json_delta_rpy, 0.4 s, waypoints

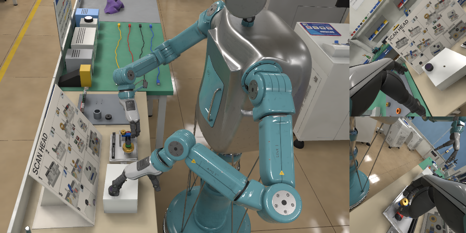R 396 -63 868, 0 0 -100, -11 99 0, 29, tips 15 25 124, 24 69 125, 7 69 125. L 414 317 987, 1 0 -100, -100 6 -1, 96, tips 15 12 123, 21 -106 124, 4 -107 125. Base. Camera 478 917 1775, -19 -74 -64, -98 17 9

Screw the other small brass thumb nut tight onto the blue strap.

{"right": {"position": {"x": -0.8, "y": -0.5, "z": -2.4}, "grip": 0.21, "thumb": {"thumb_x": 0.0, "thumb_y": 4.0, "thumb_z": 0.0}, "index": {"index_x": 0.0, "index_y": -5.0, "index_z": 0.0}, "middle": {"middle_x": 0.0, "middle_y": -4.0, "middle_z": 0.0}}, "left": {"position": {"x": -0.1, "y": 0.0, "z": 0.0}, "thumb": {"thumb_x": 0.0, "thumb_y": -0.4, "thumb_z": 0.1}, "middle": {"middle_x": 0.1, "middle_y": 0.1, "middle_z": 0.0}}, "base": {"forward": 0.2, "left": 0.1, "turn_left": 0.0}}
